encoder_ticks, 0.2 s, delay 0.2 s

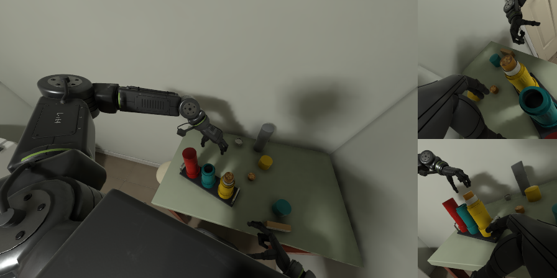R joints -50 14 4 124 94 -54 -21, 198 -87 102, -17 92 -34, 98 18 0, 77, tips 13 -6 105, 20 84 105, 5 84 105, -8 34 55, -18 32 50. L joints 92 58 -109 114 109 -44 -45, 426 141 205, 0 1 -100, -4 100 1, 73, tips 12 3 104, 20 -82 105, 5 -82 105, -8 -34 56, -18 -33 50. Torso joints 872. Base. Head 23 52. Camera 121 30 676, 57 24 -78, 39 -92 0
1476,2207,2095,3460,3121,1429,1807,77,13,-6,105,20,84,105,5,84,105,-8,34,55,-18,32,50,3091,2702,809,3344,3290,1544,1541,73,12,3,104,20,-82,105,5,-82,105,-8,-34,56,-18,-33,50,872,0,0,2048,2309,2635

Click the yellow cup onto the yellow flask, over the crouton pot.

1477,2208,2096,3460,3122,1429,1807,77,13,-6,104,20,84,105,5,84,105,-8,34,54,-18,32,50,3078,2447,758,3199,3113,1697,1903,73,12,4,104,20,-83,105,5,-83,105,-8,-34,56,-18,-33,49,872,0,0,2048,2309,2635
